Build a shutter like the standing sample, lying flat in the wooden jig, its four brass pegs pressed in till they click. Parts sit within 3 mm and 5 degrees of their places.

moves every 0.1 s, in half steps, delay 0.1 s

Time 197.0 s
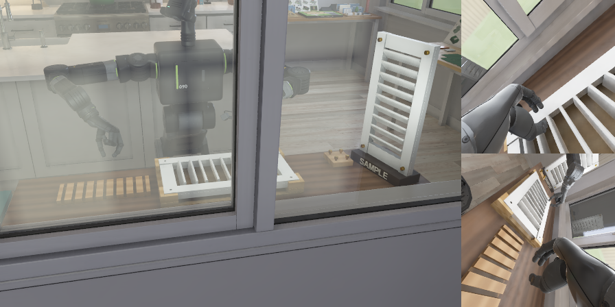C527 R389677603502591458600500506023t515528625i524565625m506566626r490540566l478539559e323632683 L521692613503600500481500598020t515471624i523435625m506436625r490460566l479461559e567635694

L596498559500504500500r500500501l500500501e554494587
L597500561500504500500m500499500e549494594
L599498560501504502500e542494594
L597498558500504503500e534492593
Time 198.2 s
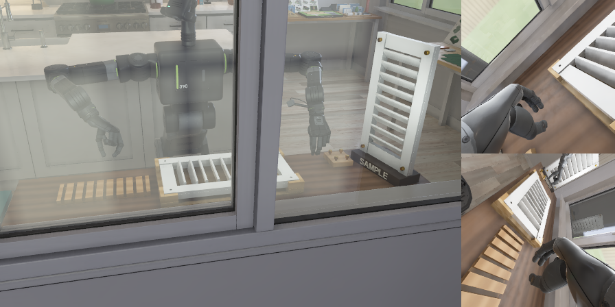C527 R390677603502591458600500506023t515528625i524565625m506566626r490540566l478539559e323632683 L583692650501600500490500600023t515472625i523434625m507434625r490460567l479461560e587632749

L595500558501506502500
L589510554
L577526546500504500500
L553540532
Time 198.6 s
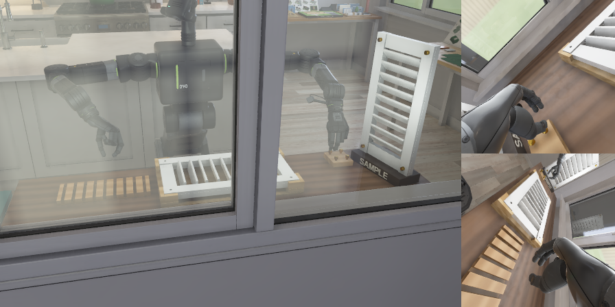C527 R390676603502591458600500506023t515528625i524565625m506566626r490540566l478539559e323632683 L603694661499600500493500600023t515472625i523434625m507434625r490460567l479461560e586631759

L528542516
L505530503
L500514500
L497502500
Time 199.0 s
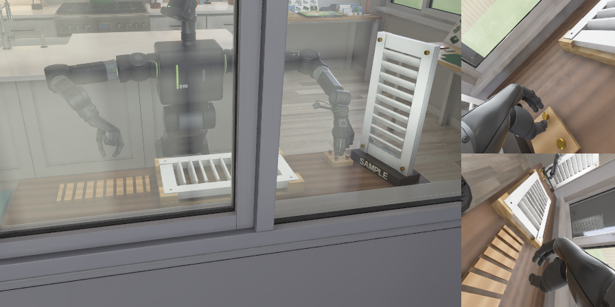C527 R390676603502591458600500506023t515528625i524565625m506566626r490540566l478539559e323632683 L608701664500600500494500600023t515472625i523434625m507434625r490460567l479461560e586632759

hold
hold
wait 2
L500498497
hold
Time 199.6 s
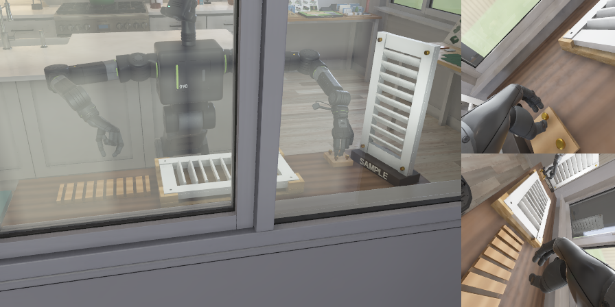C527 R390676603502591458600500506023t515528625i524565625m506566626r490540566l478539559e323632683 L608701664500600500494500600023t515472625i523434625m507434625r490460567l479461560e586632759

L499498498
hold
hold
L500514500t500496500i500503500m500503500
L500530500t500494500i500505500m500505500
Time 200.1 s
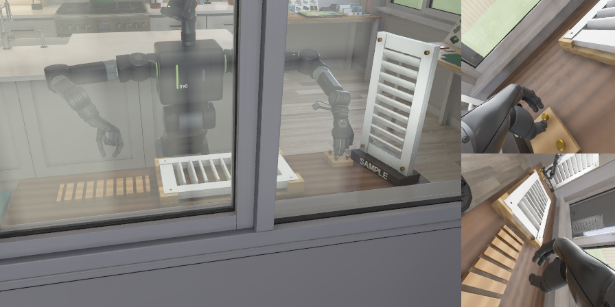C527 R390676603502591458600500506023t515528625i524565625m506566626r490540566l478539559e323632683 L608701664500600500494500600023t515472625i523434625m507434625r490460567l479461560e586632759

L500532500t500494500i500505500m500505500
L500522500t500494500i500505500m500505500
Lt500495500i500505500m500505500
Lt500498499i500501499m500501499
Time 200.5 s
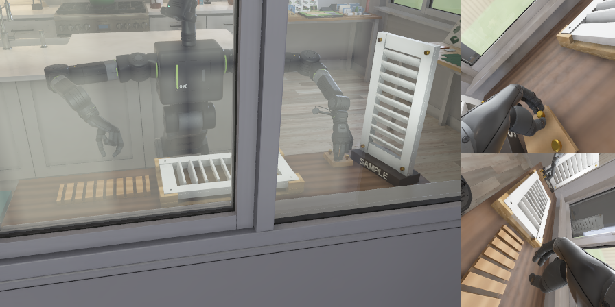C527 R390676603502591458600500506023t515528625i524565625m506566626r490540566l478539559e323632683 L608707664500600500494500600011t515466625i523440626m507440626r490460567l479461560e586633757

Lt501493497i500502498m500502498r500500498l500500498
L500500500t501489496i499503499m499503498r500500497l501500497
Li499504499r500500497
Lm500504499r500500497l501499497
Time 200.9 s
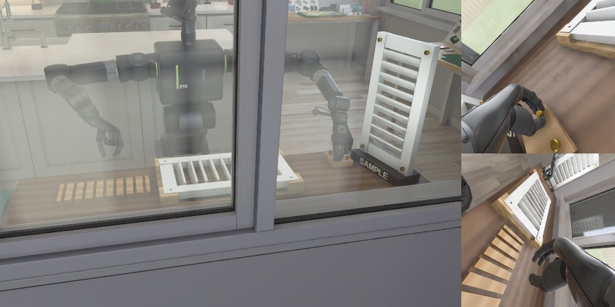C527 R390676603502591458600500506023t515528625i524565625m506566626r490540566l478539559e323632683 L608708664500600500494500600009t516464624i524440625m506440625r490460564l479461558e586633757

L500496500i499505498r500500497
L500490500r500500497l500500498
L500476500t500492498m500505498r500500497l500500498
L497460500
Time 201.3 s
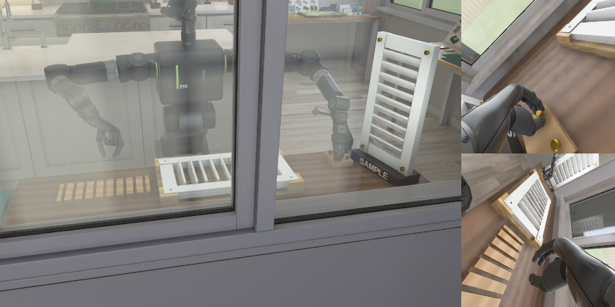C527 R390676603502591458600500506023t515528625i524565625m506566626r490540566l478539559e323632683 L608707664500600500494500600008t515464624i524441625m506440625r490460561l479460555e586633758

L492442496500502500500r500499497l500499498
L481430489500508500500
L450444473500518500500
L419464457500530500500t501491497r500499498l500499498
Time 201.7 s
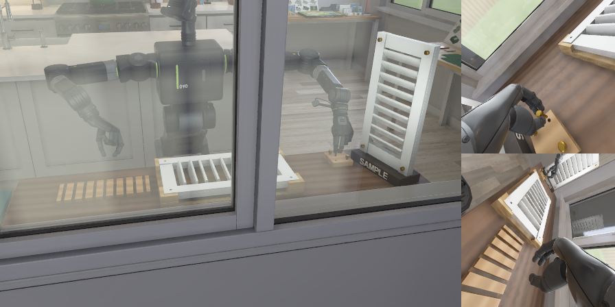C527 R390676603502591458600500506023t515528625i524565625m506566626r490540566l478539559e323632683 L607696663500600500497500600008t515464624i523441625m507441625r490459558l479460553e586632760

L405482448500536500500e507496461
L402486448500536500500
L402484448500534500500r499498499l500499500
L400488449501534502500
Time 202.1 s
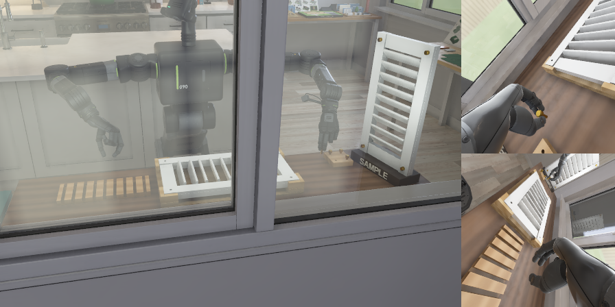C527 R390677603502591458600500506023t515528625i524565625m506566626r490540566l478539559e323632683 L585690652500600500524500597008t515464624i523441625m507441625r490458556l478459551e587631750

L402490448501530502500
L400492449500524500500
L402494450498516501500
L399496453498510501500e491496438
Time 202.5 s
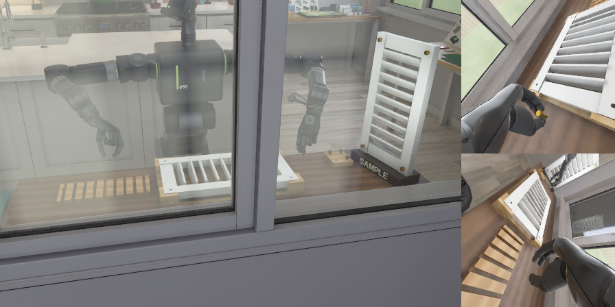C527 R390677603502591458600500506023t515528625i524565625m506566626r490540566l478539559e323632683 L567689642500600500541499591008t515464624i523441625m507441625r490457556l478458551e586632740

L400496455e488492433
L401496453e484494428
L401500453e481498428
L400498455
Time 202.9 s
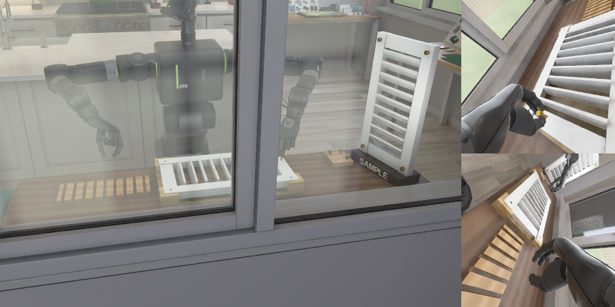C527 R389677603502591458600500506023t515528625i524565625m506566626r490540566l478539559e323632683 L542689631500600500545500589008t515464624i523441625m507441625r490457556l478458551e582631721

L400496455
L400496455
L401498453e456496420
L403498455e451494419
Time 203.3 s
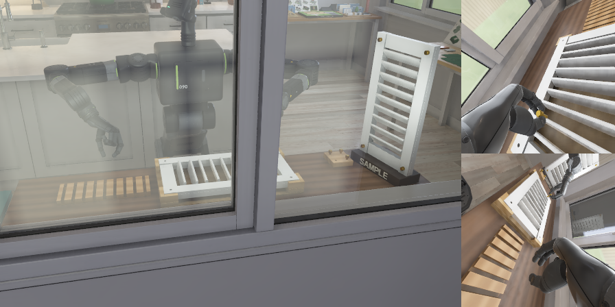C527 R389677603502591458600500506023t515528625i524565625m506566626r490540566l478539559e323632683 L523688622500600500545500589008t515464624i523441625m507441625r490457556l478458551e577631709

L400496455e444496420
L401498456e440502425
L400496455e431502427
L401498456e427502431
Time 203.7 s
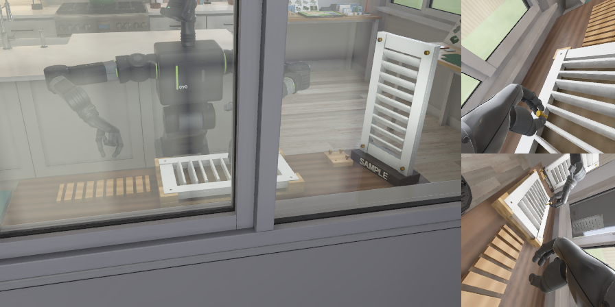C527 R389677603502591458600500506023t515528625i524565625m506566626r490540566l478539559e323632683 L501688612500600500545500589008t515464624i523441625m507441625r490457556l478458551e565630692

L401496456e419502434
L400498455e416504439
L401496453e408504443
L403498455e403504449
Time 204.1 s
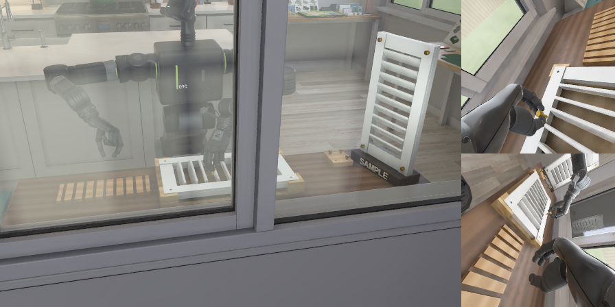C527 R389677603502591458600500506023t515528625i524565625m506566626r490540566l478539559e323632683 L477688601500600500545500589008t515464624i523441625m507441625r490457556l478458551e543631675

L403496455e398504456
L401498456e390508462
L407500457e387510470
L416504462
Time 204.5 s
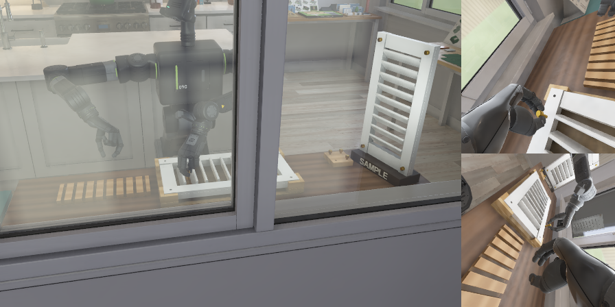C527 R389677603502591458600500506023t515528625i524565625m506566626r490540566l478539559e323632683 L455688591500600501545499589008t515464624i523441625m507441625r490457556l478458551e520632667

L447518476
L478528492
L502520499
hold
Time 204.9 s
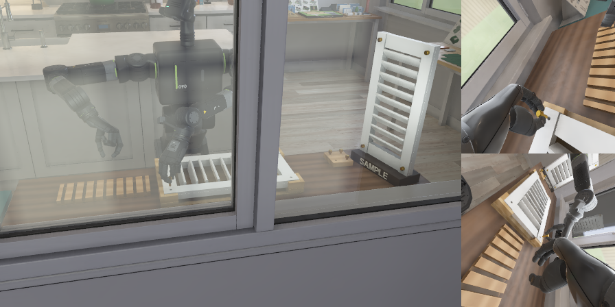C527 R389677603502591458600500506023t515528625i524565625m506566626r490540566l478539559e323632683 L445693587500600500545500589008t515464624i523441625m507441625r490457556l478458551e510636666

hold
L500496503
hold
hold
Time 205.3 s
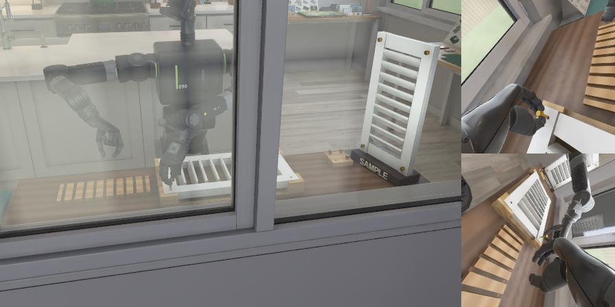C527 R389677603502591458600500506023t515528625i524565625m506566626r490540566l478539559e323632683 L445693587500600500545500589008t515464624i523441625m507441625r490457556l478458551e510636666

L502496503
L504496505
hold
Lt500492497i499504499
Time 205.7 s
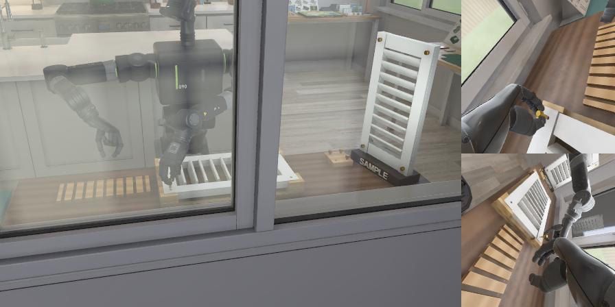C527 R389677603502591458600500506023t515528625i524565625m506566626r490540566l478539559e323632683 L445693587500600500545500589008t515464624i523441625m507441625r490457556l478458551e511636666

hold
hold
L502500503497500500500
L502504503493500501500
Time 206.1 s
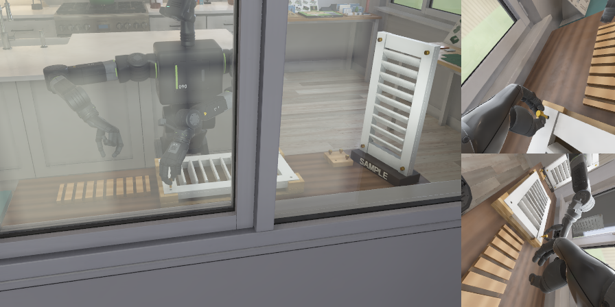C527 R389677603502591458600500506023t515528625i524565625m506566626r490540566l478539559e323632683 L446693587500600500545500589008t515464624i523441625m507441625r490457556l478458551e511636666

L501508504493500501500e506514501
L501508504e502520503
L501508504
L502508503
